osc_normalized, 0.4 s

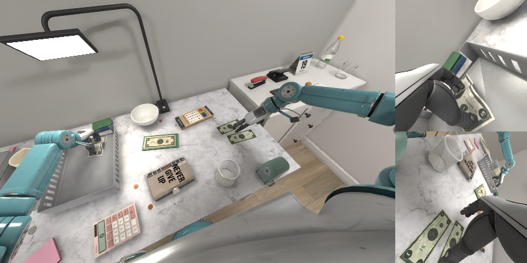R 451 -387 102, 31 -12 -94, 4 99 -11, 96, tips 15 -12 123, 21 101 126, 4 106 125. L 655 327 19, 2 8 -100, -99 13 -1, 59, tips 14 -7 124, 21 -80 125, 4 -82 125. Base. Head -20 52. Camera 145 -26 588, 58 -21 -79, -34 -94 0

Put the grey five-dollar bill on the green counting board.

[0.000, 0.000, 0.000, 0.000, 0.000, 0.000, -1.00, 0.000, 0.000, 0.000, 0.000, 0.000, 0.000, 0.000, 0.000, 0.000, 0.030, 0.001, 0.023, 0.000, 0.000, 0.000, 0.01, 0.003, -0.003, 0.000, 0.000, 0.012, 0.000, 0.000, 0.003, 0.000, 0.000, 0.000, 0.000, 0.000, 0.000]
